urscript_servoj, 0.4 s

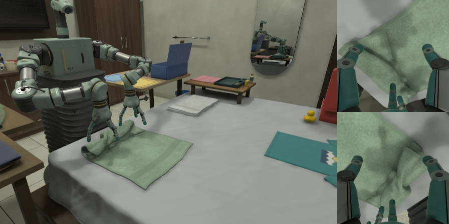R joints 64 35 -71 99 104 -115 -85, 514 -175 103, 6 1 -100, -100 -3 -6, 142, tips 0 -80 147, 69 40 147, -80 44 142. L joints 76 17 -91 90 -138 102 45, 511 35 103, 6 1 -100, 100 3 6, 141, tips 0 79 147, 68 -39 147, -68 -39 147. Torso joints 256. Base. Camera 1279 -788 597, -50 78 -37, 84 54 0
servoj([1.1100, 0.6049, -1.2456, 1.7240, 1.8102, -1.9984, -1.4764]) # right
rq_move(0) # right
set_thumb([0.000, -0.080, 0.147]) # right
set_index([0.069, 0.040, 0.147]) # right
set_middle([-0.080, 0.044, 0.142]) # right
servoj([1.3348, 0.2910, -1.5904, 1.5774, -2.4155, 1.7756, 0.7800]) # left
rq_move(2) # left
set_thumb([0.000, 0.079, 0.147]) # left
set_index([0.068, -0.039, 0.147]) # left
set_middle([-0.068, -0.039, 0.147]) # left
set_torso([0.256])
set_base([0.000, 0.000, 0.0000])

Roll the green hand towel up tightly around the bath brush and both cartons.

servoj([1.1282, 0.7283, -1.3288, 2.0934, 1.8277, -2.0245, -1.1953]) # right
set_thumb([0.000, -0.082, 0.147]) # right
set_index([0.071, 0.041, 0.147]) # right
set_middle([-0.071, 0.041, 0.147]) # right
servoj([1.3435, 0.3435, -1.6158, 1.9474, -2.5201, 1.8743, 1.0453]) # left
rq_move(0) # left
set_thumb([0.000, 0.082, 0.147]) # left
set_index([0.071, -0.041, 0.146]) # left
set_middle([-0.071, -0.041, 0.146]) # left
